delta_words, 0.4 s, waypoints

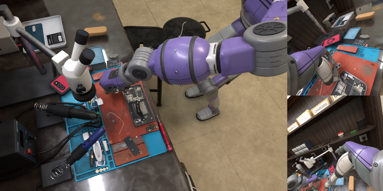R -104 349 761, 7 47 -88, -98 -13 -15, 96, tips 15 -12 123, 21 106 124, 4 106 125, -13 107 122. L -87 648 404, 2 100 -1, 97 -2 -25, 6, tips 18 -32 107, 18 -61 108, 6 -44 63, -10 -43 56. Camera 676, 1 86 51, 100 -1 0

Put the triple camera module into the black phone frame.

R right 0 L right 33 down 1 near 2 ccw 16 close 6t500497497i501505498m500500500r500500501
